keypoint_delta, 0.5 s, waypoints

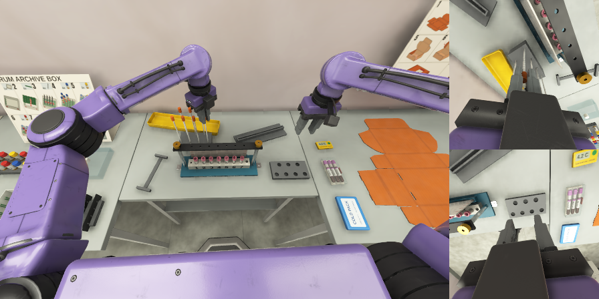R 276 427 370, 0 100 0, 100 0 5, 37. L -76 444 439, 0 100 0, -69 0 -72, 11. Base. Head -3 56. Camera 649, 0 83 56, 100 0 0

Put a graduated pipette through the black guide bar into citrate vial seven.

R500500500 L507432496505499501495499497 B500500500 E500500
